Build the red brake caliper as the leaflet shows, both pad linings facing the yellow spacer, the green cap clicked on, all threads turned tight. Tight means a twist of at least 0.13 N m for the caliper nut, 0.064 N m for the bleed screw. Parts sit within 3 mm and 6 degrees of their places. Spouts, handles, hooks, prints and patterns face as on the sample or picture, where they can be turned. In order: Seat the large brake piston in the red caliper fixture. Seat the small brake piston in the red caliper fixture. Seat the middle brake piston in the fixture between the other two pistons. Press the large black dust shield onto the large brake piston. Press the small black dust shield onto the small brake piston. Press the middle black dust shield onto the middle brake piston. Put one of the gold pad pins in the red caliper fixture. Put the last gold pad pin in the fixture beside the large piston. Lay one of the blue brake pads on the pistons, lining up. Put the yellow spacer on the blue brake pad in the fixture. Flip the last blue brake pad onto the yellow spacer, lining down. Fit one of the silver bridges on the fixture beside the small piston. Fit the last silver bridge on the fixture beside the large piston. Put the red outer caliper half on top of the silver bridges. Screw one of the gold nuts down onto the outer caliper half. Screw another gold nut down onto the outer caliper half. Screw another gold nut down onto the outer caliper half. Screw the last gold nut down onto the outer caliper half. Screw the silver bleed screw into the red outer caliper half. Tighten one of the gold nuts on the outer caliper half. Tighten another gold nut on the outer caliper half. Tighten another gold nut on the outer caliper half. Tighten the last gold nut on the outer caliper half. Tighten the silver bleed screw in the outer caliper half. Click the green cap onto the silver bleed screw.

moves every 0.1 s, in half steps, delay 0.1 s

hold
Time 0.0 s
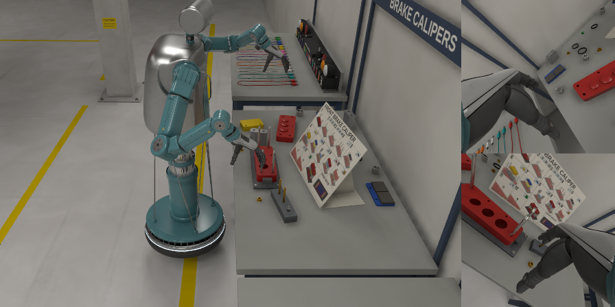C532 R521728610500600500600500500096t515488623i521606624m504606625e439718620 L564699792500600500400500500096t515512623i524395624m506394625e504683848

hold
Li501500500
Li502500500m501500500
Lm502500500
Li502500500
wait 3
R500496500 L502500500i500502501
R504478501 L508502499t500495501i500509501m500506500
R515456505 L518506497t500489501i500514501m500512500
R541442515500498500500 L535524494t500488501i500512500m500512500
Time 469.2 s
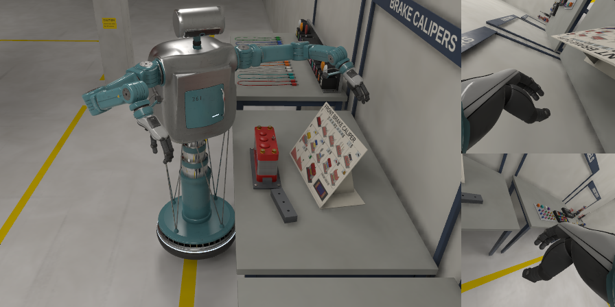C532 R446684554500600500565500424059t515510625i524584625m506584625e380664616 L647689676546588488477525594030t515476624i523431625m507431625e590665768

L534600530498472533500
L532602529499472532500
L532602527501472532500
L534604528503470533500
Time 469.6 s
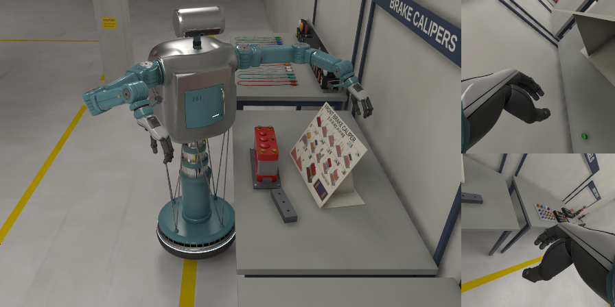C532 R446684554500600500565500424059t515510625i524584625m506584625e380664616 L654713683524597494452518586030t515476624i523431625m507431625e591669765

L534604528503470531500
L531602527505472526500
L527596525505478521500
L519580518503486514500e502524460
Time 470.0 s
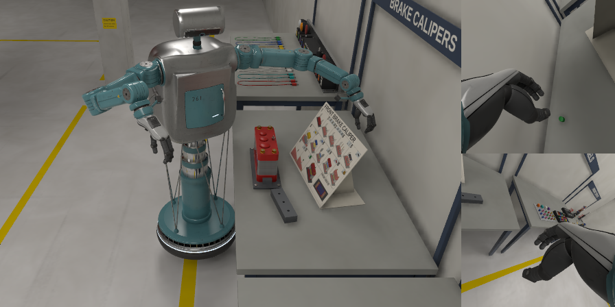C532 R446684554500600500565500424059t515510625i524584625m506584625e380664616 L660732688506600499434505575030t515476624i523431625m507431625e592674758

L511560511
L505532504
hold
hold
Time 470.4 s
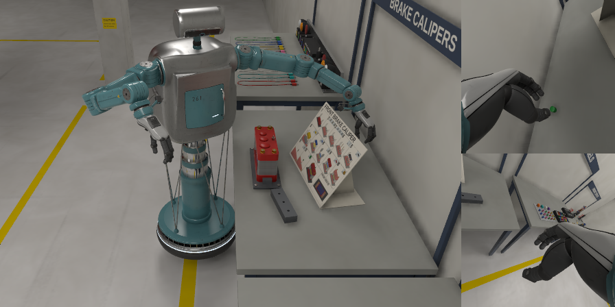C532 R446684554500600500565500424059t515510625i524584625m506584625e380664616 L662745691499600500430499571030t515476624i523431625m507431625e592678752

hold
hold
L503518499
L504536500
L504550500
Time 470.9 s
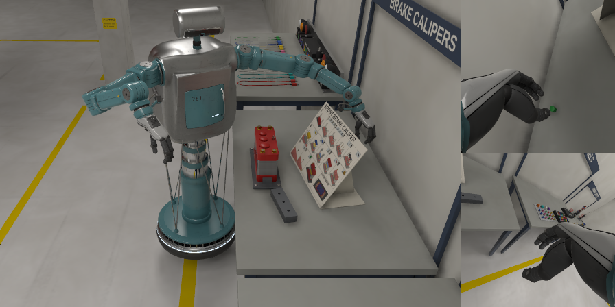C532 R446684554500600500565500424059t515510625i524584625m506584625e380664616 L662747691500600500430500571030t515476624i523431625m507431625e592680750

L506552500
L504548500
L502538501
L500522500
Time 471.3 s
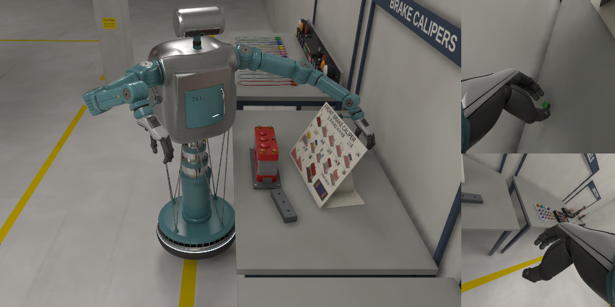C532 R446684554500600500565500424059t515510625i524584625m506584625e380664616 L663758691499600500430500571030t515476624i523431625m507431625e591686745

hold
hold
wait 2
Lt500497500i500503500m500503500
L500502500t500495500i500505500m500505500
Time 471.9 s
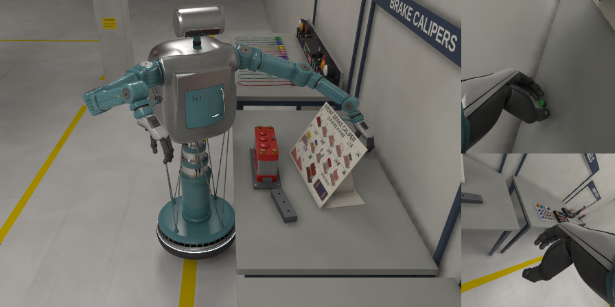C532 R446684554500600500565500424059t515510625i524584625m506584625e380664616 L663759691500600500430500571029t515475624i523431625m507431625e591686744

Lm500505500
Lt500496500i500505500m500505500
Lt500496500i500505500m500505500
Li500505500m500505500
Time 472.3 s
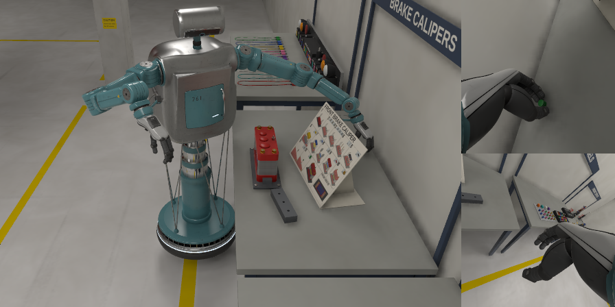C532 R446684554500600500565500424059t515510625i524584625m506584625e380664616 L663760691500600500430500571019t515471624i524436625m506437625e591687744

Lt500496500i500505500m500505500
Lt500496500i500505500m500506500
Lt500496500i500505500m500506500
Lt499501500i500506500m500501500
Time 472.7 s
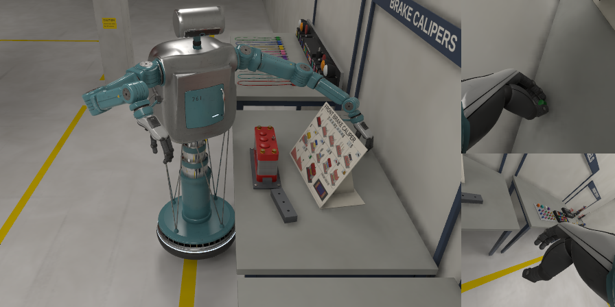C532 R446684554500600500565500424059t515510625i524584625m506584625e380664616 L663760691500600500430500571009t516467625i524443626m507443626e591687744

Li500506500m500500499
Lt500497499i500501499m500503498
Lt501491498i500501499m500505498
L500492500
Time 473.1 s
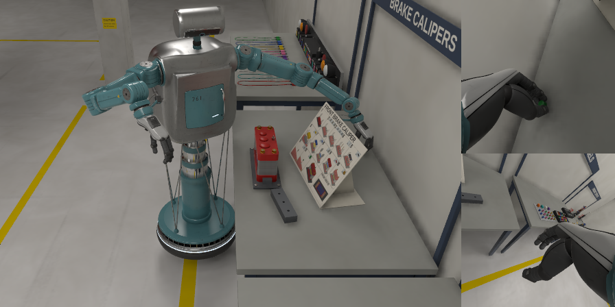C532 R446684554500600500565500424059t515510625i524584625m506584625e380664616 L663760691500600500430500571008t515468625i524446625m507444625e591687744

L500478500t501491498i499501499
L494454498i499503499m499505498
L487432495t500491498m499506498
L476412491500504500500
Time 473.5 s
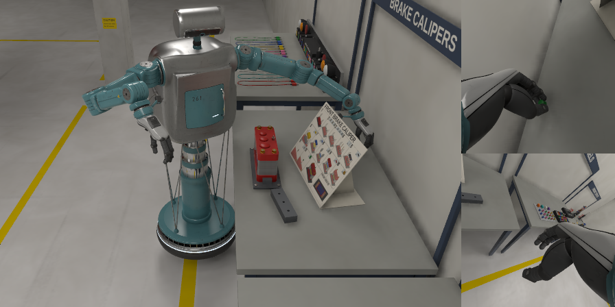C532 R446684554500600500565500424059t515510625i524584625m506584625e380664616 L663753690500600500430500571007t516466624i524445625m507444626e591684747

L466400489500508500500
L460396487500512500500t501491497i499504498
L456394486500516500500t501489497m500507497
L456394486499518502500t501489496i499505498
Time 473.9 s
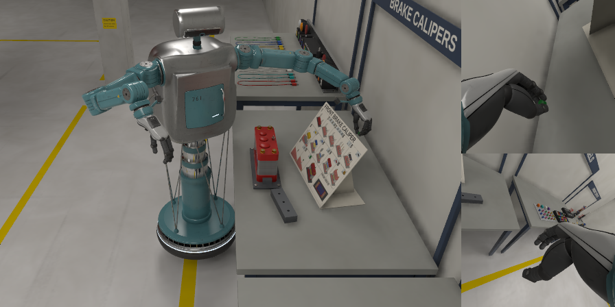C532 R446684554500600500565500424059t515510625i524584625m506584625e380664616 L654729687501600500436500577006t516466625i524446625m506444626e592672760

L456394486501518503500
L457396484501518503500i499504499e497470514
L457396484500518500500
L455396483500518500500
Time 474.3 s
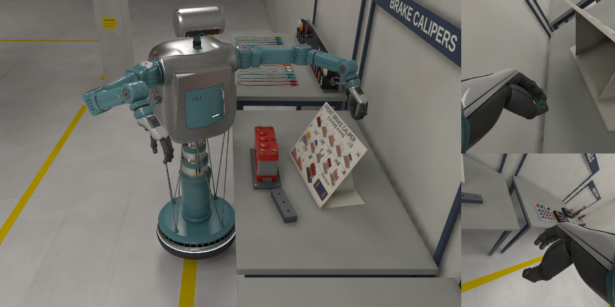C532 R446684554500600500565500424059t515510625i524584625m506584625e380664616 L646710685500600500445500583006t516466624i524445625m507444626e592668763

L449400483500518500500
L436412478499518502500
L421428472499518502500
L408448467501518503500
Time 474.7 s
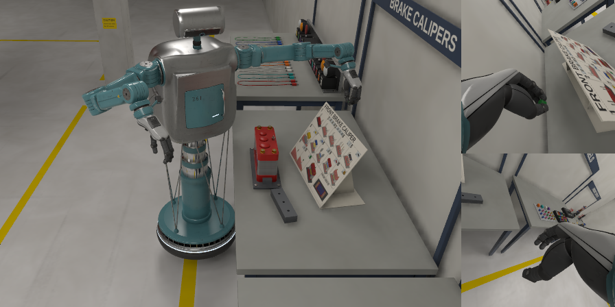C532 R446684554500600500565500424059t515510625i524584625m506584625e380664616 L632689680500600500458500591006t516466624i524445625m507444626e592663763

L399470466500518500500
L394488464500518500500
L392496464499518502500
L392500464499518502500e504496484
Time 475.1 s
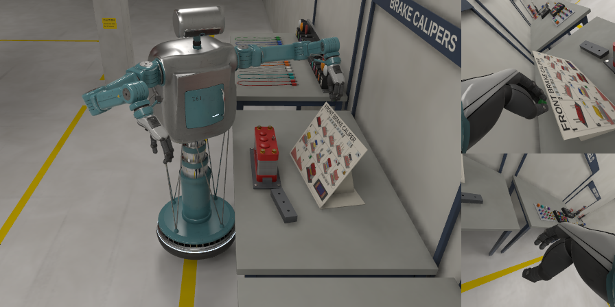C532 R446684554500600500565500424059t515510625i524584625m506584625e380664616 L610684672500600500470500595006t516466624i524445625m507444626e592663761

L392502464499518502500e504494478
L392506464499518502500e505496474
L392514464501518503500t499490497m499508496
L394524464502518501500
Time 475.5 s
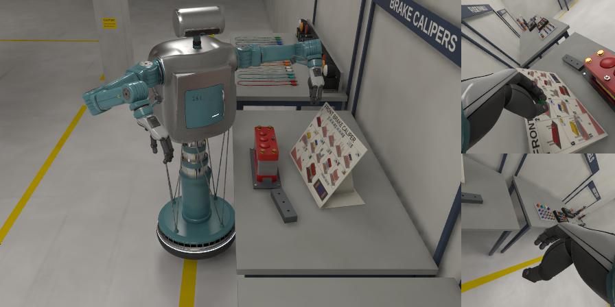C532 R446684554500600500565500424059t515510625i524584625m506584625e380664616 L590685666500600500481500598006t516466624i524445625m507444626e593662758

L398536466500518500500
L402548470499518502500
L409560470499516502500
L415568470499512502500
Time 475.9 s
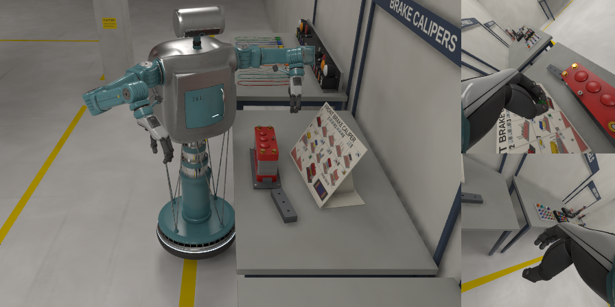C532 R446684554500600500565500424059t515510625i524584625m506584625e380664616 L569694659500600501493499600006t516466624i524446625m507444626e594664749

L418572473500510500500e499522451
L433568479e497520456
L458558486
L479542494499502502500
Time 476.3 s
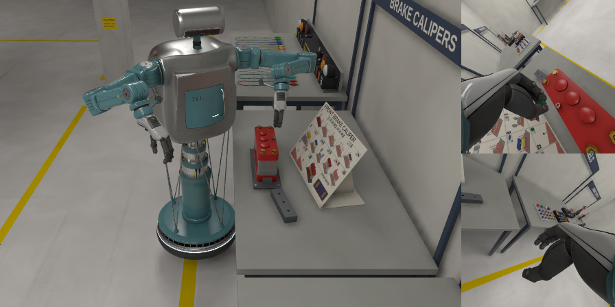C532 R446684554500600500565500424059t515510625i524584625m506584625e380664616 L552709653500600501499499600006t516466624i524446625m507444626e593670737

L492520499
L498504499
hold
hold
L500514500502498501500
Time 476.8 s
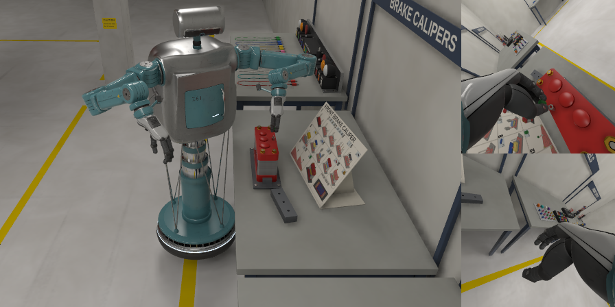C532 R446684554500600500565500424059t515510625i524584625m506584625e380664616 L551712653500600501500499600006t516466624i524446625m507444626e593671737

L500526500504498501500
L498526499
L500518500
L502510501
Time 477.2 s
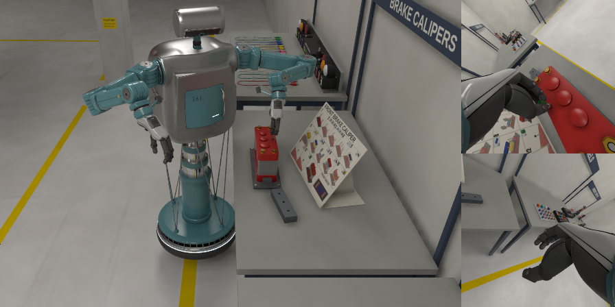C532 R446684554500600500565500424059t515510625i524584625m506584625e380664616 L551716653499600502499498600006t516466624i524446625m507444626e593673737

L504504500
hold
L499500497
L496500499
